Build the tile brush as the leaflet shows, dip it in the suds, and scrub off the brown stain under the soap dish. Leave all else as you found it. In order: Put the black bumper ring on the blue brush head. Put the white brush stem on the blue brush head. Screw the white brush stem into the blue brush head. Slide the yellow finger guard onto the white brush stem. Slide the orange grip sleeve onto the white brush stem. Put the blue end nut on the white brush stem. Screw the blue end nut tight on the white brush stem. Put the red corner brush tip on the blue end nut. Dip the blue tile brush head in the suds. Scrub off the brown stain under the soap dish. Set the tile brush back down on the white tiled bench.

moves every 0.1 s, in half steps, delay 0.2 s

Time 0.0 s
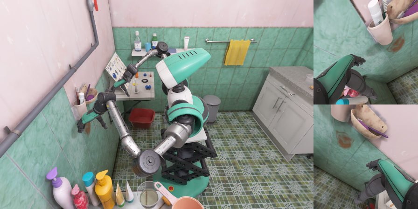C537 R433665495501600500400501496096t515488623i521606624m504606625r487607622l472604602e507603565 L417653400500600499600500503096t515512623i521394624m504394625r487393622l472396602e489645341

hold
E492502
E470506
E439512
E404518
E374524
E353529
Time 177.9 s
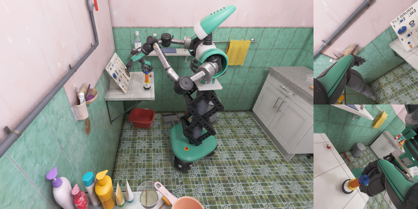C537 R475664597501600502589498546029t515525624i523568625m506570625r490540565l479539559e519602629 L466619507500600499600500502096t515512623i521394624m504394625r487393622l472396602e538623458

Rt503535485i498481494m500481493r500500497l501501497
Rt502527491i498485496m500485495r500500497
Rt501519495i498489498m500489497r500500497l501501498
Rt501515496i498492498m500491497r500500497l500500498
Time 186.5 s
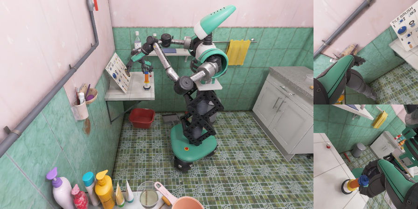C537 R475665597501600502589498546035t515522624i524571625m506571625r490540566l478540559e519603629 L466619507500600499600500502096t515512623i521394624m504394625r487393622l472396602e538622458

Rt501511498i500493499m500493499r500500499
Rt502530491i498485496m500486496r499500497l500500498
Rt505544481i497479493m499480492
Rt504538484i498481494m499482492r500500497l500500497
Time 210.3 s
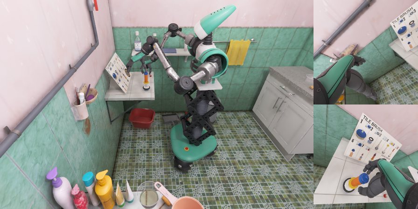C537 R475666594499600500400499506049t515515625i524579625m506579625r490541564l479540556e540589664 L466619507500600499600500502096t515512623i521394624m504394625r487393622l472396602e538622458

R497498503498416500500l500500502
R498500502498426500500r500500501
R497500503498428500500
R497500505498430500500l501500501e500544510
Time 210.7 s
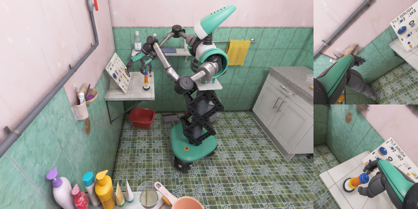C537 R476666594500600499416499445049t515515625i524579625m506579625r490540566l478539559e547592672 L466619507500600499600500502096t515512623i521394624m504394625r487393622l472396602e538622458

R497498505498430500500e494564508 Le500502500
R499502506500428498500e485574499
R497500505500414498500e472570484
R500502502500400498500
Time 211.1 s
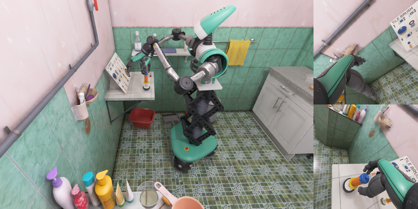C537 R475666594500600499453499412049t515515625i524579625m506579625r490540566l479539559e546603673 L466619507500600499600500502096t515512623i521394624m504394625r487393622l472396602e538622458

R500500500500388498500
R500498498500380500500
R501500496500376500500
R501500496500378498500e426498392
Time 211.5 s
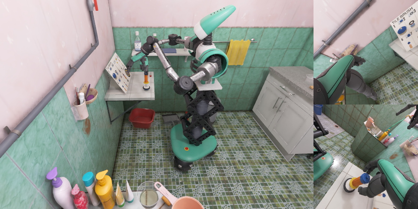C537 R475666595501600499526499403049t515515625i524579625m506579625r490540566l479539559e535611663 L466619507500600499600500502096t515512623i521394624m504394625r487393622l472396602e538622458

R502500498502414498500
R500498498502460500500
hold
hold
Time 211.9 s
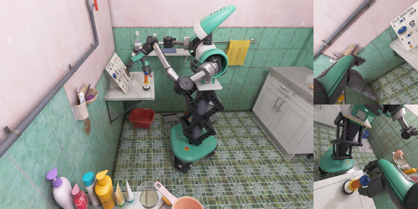C537 R475666594502600499576498435049t515515625i524579625m506579625r490540566l479539559e525612648 L466619506500600499600500502096t515512623i521394624m504394625r487393622l472396602e538622458

R500498502
hold
hold
R495498497
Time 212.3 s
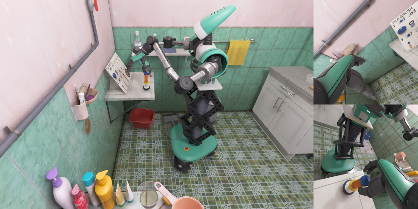C537 R475666594502600500576498435049t515515625i524579625m506579625r490540566l479539559e525611647 L466619507500600499600500502096t515512623i521394624m504394625r487393622l472396602e538622458

R492500494
hold
hold
R500498500
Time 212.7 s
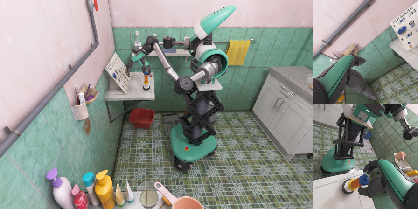C537 R474666593502600500576498435049t515515625i524579625m506579625r490540566l479539559e524612646 L466619507500600499600500502096t515512623i521394624m504394625r487393622l472396602e538622458

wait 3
Rt500503500i500497500m500497500
Rt500509500i500491500m500491500
Rt500502500i500498500m500498500
Rt500513497i499494499m500494498r500500499l500500499
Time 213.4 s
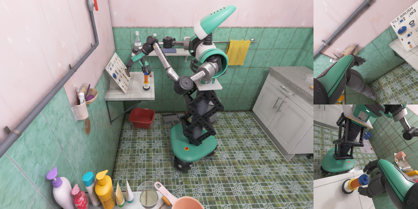C537 R474666593502600500576499435043t515518625i524576625m506576625r490540566l479539559e524611646 L466619507500600499600500502096t515512623i521394624m504394625r487393622l472396602e538622458

Rt499502500i499498500m500497500r499500500l500499500
Rt499504500i500495500m500495500r500500501l500500501
Rt500496501m500502501r500500501l500500501
Rt501508498i500497499m500497499r500500499
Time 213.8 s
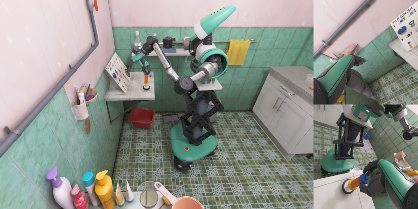C537 R474666593502600500576499435033t515524624i523572625m506571625r490540566l479539559e524611646 L466619507500600499600500502096t515512623i521394624m504394625r487393622l472396602e538622458

Rt502522494i499491498m500491497r500500497l500500497
Rt503529490i498488496m500486495l501500497
Rt502526492i498487497r500500497
Rt502524493i498486497m500487496r500500497l501501497
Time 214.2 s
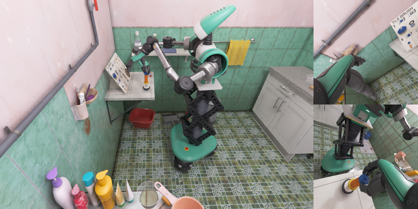C537 R474666593502600500576499435029t516526624i524570625m506570625r490540565l478539558e524611646 L466619507500600499600500502096t515512623i521394624m504394625r487393622l472396602e538622458

Rt501522493i498487497
Rt501520494i499489497m500489497r500500497l500500498
Rt501517495i499491498m500491497r500500497l500500498
Rt500514496i499492498m500492497l500500498
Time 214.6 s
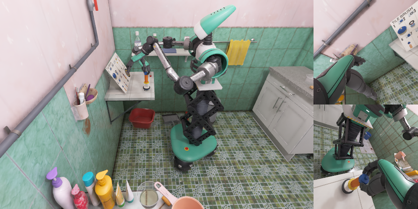C537 R474666593502600500576498435028t516526624i524569625m506569625r490540561l479540555e524611646 L466619507500600499600500502096t515512623i521394624m504394625r487393622l472396602e538622458

R500502500t500511497i499494498m500494498r500501497l500501498
R500506500t500510498i499495499l500501498
R500508500500526500500m500495499e511498522
R500508502502572500500t501516496i499493499m500493498r500501499l500501499e538496567
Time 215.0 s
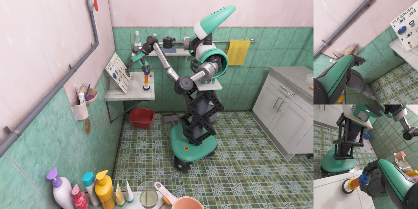C537 R474666593502600500576498435029t515525624i524569625m506569625r490541558l478541552e524612646 L466619507500600499600500502096t515512623i521394624m504394625r487393622l472396602e538622458

R501506504502608500500t502521494i498491498m499491497e561494597
R501506506500624500500t502522493i498490497m499490496r500501499
R501504504498622500500t503521494r499501499e578484591
R504504501498614500500m500490497
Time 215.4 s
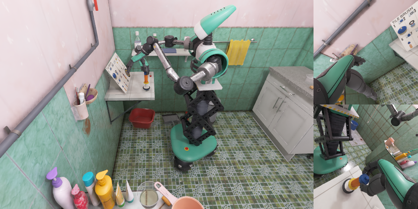C537 R474666593502600500523500403028t514526624i524568625m506569625r490542557l478542551e534610661 L466619507500600500600500502096t515512623i521394624m504394625r487393622l472396602e538622458

R504504499498606500500e557466551
R503504497498594500500t504523494i499490498m500489497r500501500
R502504498498584500500
R503504497498580500500t503522494
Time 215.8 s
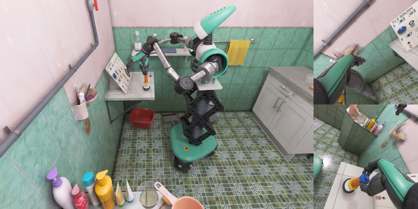C537 R474667594501600499451500413028t514526624i524568625m506569625r490542556l478542551e545604672 L466619507500600499600500502096t515512623i521394624m504394625r487393622l472396602e538622458

R502504498498580500500t502519494m500490496e504476501
R502504498500578500500t502516495i498491497m500491497
R502504498500578500500t502514496i498492498m500492497e483484481
R502504498500590500500i498493498m500493498
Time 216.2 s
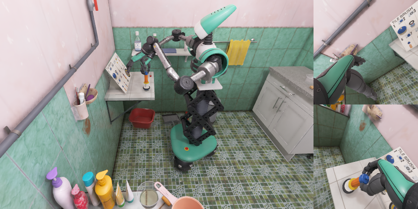C537 R475667593500600498416499445028t515526624i524569625m506569625r490543556l478542551e546600673 L466619507500600499600500502096t515512623i521394624m504394625r487393622l472396602e538622458

R500504498500606500500t503518495i499492498m500492497
R499504496500618500500t503522494i499490498m500490497e431492431
R499506496500624500500t503523493i498489497m500489497
R499506496502626498500i498489497e424496400
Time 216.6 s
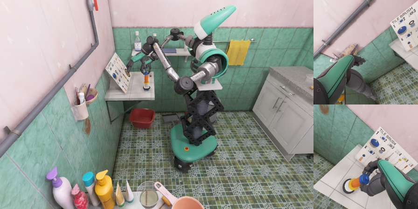C537 R475667593499600498400499507028t515526624i524568625m506569624r490543556l478542551e537598665 L466619507500600499600500502096t515512623i521394624m504394625r487393622l472396602e538622458

R502506498502628498500t503522494
R502508500502628498500t503521494i498490497m500490497e442518398
R502510500501626496500e454500398
R502510500501624496500t503519495i499491498m500491497e466470395
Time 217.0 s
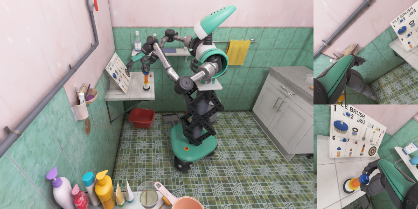C537 R474667593497600500451499587028t514526624i524568625m506569625r490543556l478542551e524599646 L466619506500600499600500502096t515512623i521394624m504394625r487393622l472396602e538622458

R502510500501624496500e477462401
R500508498502596498500e486478427
R500506498500550498500t504518495e492494463
hold
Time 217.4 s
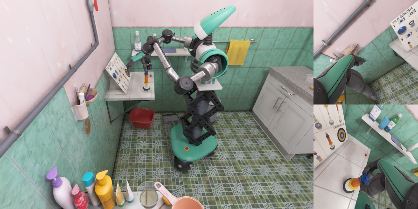C537 R474667593499600502523499597028t514526624i524568625m506569624r490543556l478542551e520593627 L466619506500600499600500502096t515512623i521394624m504394625r487393622l472396602e538622458

Ri498492498m500492498
hold
Ri498491498
Rt503519495m500491498
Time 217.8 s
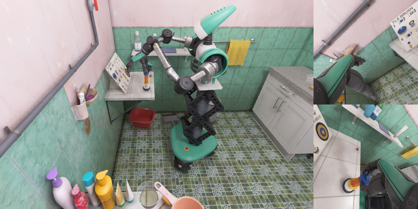C537 R474667593499600502534499594028t515526624i524568625m506569625r490543556l478542551e520593626 L466619507500600499600500502096t515512623i521394624m504394625r487393622l472396602e538622458

Rt502512497i499494498m500494498
Rt500503500i500498500m500499500
Rt500499500i500501500m500501500
Rt500499500i500502500m500502500
Rt500498500i500502500m500502500
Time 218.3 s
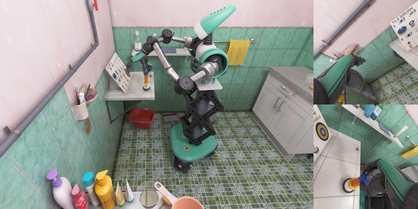C537 R474667593499600502534499594031t515524624i524570625m505570625r490543556l478542551e520593626 L466619507500600499600500502096t515512623i521394624m504394625r487393622l472396602e538622458

Rt500498500i500502500m500503500
Rt500492500i500507500m500507500r500499502l500499501
Rt500492500i499508500m500507500r500498504l500498504
Rm501505500r500499503l500499503
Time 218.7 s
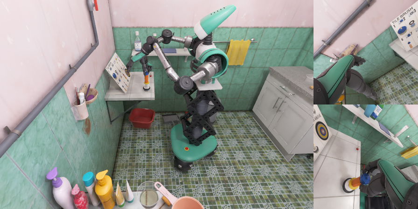C537 R474668593499600502534499594037t515521624i524573625m505574625r490543557l478541551e519594626 L466619507500600499600500502096t515512623i521394624m504394625r487393622l472396602e538622458

Rr500499506l501499505
Rl501499504
Rr500499505l501499504
R500490500r500500502
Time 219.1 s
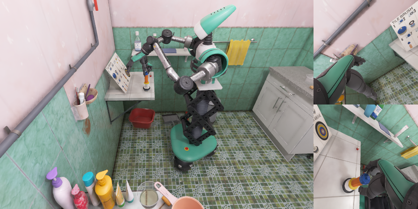C537 R474668593499600502534499594049t515515624i523579625m506579625r490541564l479539558e519594626 L466619507500600499600500502096t515512623i521394624m504394625r487393622l472396602e538622458

R500458500r500500502e508468498
R500430508500496500500l500500501e515446503
R503420530500484500500e524436525
R507442558500470500500
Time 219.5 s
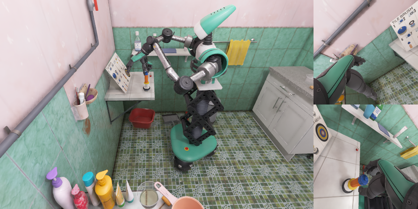C537 R474658594499600502533498595049t515515624i523579625m506579625r490540566l479539559e521588626 L466619507500600499600500502096t515512623i521394624m504394625r487393622l472396602e538622458

R509490586500454500500
R509538605500444500500
R511560610500440500500
R510560608500440500500e554528613
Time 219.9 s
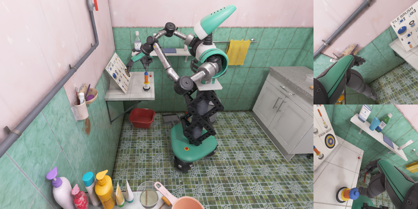C537 R476659612499600501500499600049t515515624i523579625m506579625r490540566l478539560e528582642 L466619507500600500600500502096t515512623i521394624m504394625r487393622l472396602e538622458

R512560608500440500500e566554620
R513562610500440502500e581580623
R513562612500440502500e598596617
R512562616502440502500e611584600
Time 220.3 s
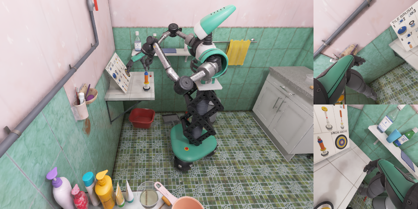C537 R477670630500600500463500593049t515515624i523579625m506579625r490540566l478539560e541592666 L466619506500600500600500502096t515512623i521394624m504394625r487393622l472396602e538622458

R512562616502440502500e620572579 Le498502502
R513562612502442502500
R512558608502444502500
R511560594502448500500
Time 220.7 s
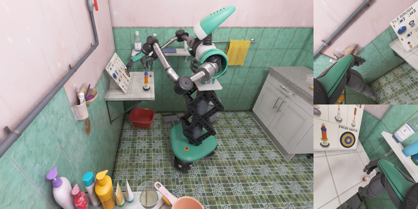C537 R479682652500600500428500569049t515515624i523579625m506579625r490540566l478539560e564606683 L466619507500600499600500502096t515512623i521394624m504394625r487393622l472396602e538623459

R507558568502462500500
R503550538500478502500
R500530516
hold
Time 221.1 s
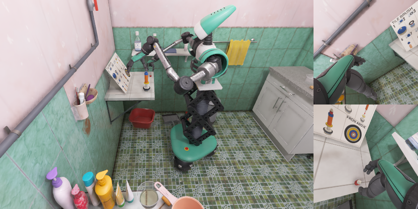C537 R481694666500600500411500546049t515515624i523579625m506579625r490541566l478539560e575610687 L466619507500600499600500502096t515512623i521394624m504394625r487393622l472396602e538623459

hold
hold
hold
hold
R501518504t500504500i500497500m500497500
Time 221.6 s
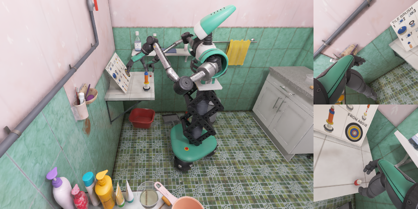C537 R481695667500600500411500546049t515515624i523579625m506579625r490541566l478539560e575611687 L466619507500600499600500502096t515512623i521394624m504394625r487393622l472396602e538623459

R502534508t500505500i500496500m500496500
R504542507i500495500m500496500
R501536504t500504500i500496500m500496500
R500530500t501505500i500498500m500498500
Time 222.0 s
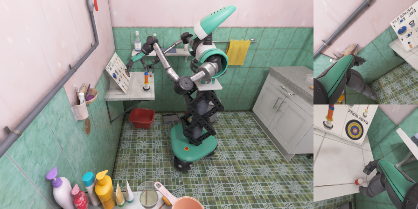C537 R481700668500600500411500546042t515519624i523575625m506575625r490541566l478539560e573611686 L466619507500600499600500502096t515512623i521394624m504394625r487393622l472396602e538623459

R500524500t502518496i499493499m500492498r500500498l501501498e491510496
Rt500503500i500499500m500499500r500499500l501500500e498510498
Rt499496501
R500498500500500500500r500500501l500500501
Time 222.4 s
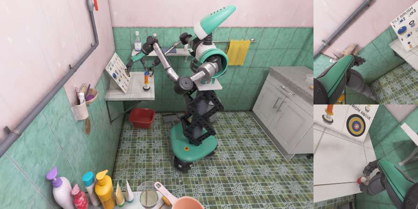C537 R481706668500600500411500546024t516531623i523570625m506569624r490540565l479539559e571613685 L466619507500600499600500502096t515512623i521394624m504394625r487393622l472396602e538622458

hold
R500500500t500498500
hold
hold
hold
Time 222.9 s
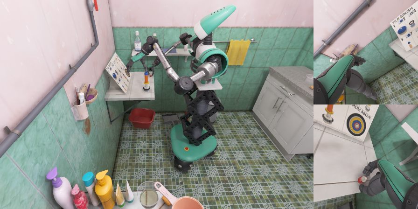C537 R481706668500600500411500546036t515521624i523572625m506572625r490540566l479539560e571613685 L466619507500600499600500502096t515512623i521394624m504394625r487393622l472396602e538623458

Rt500504500i500499501m500498501
Rt500506500i500496501m500496501
R498500500m500495500
Rt500505500i500493500m500494500
Rt500505500i500493500m500494500
Ri500493499m500495500
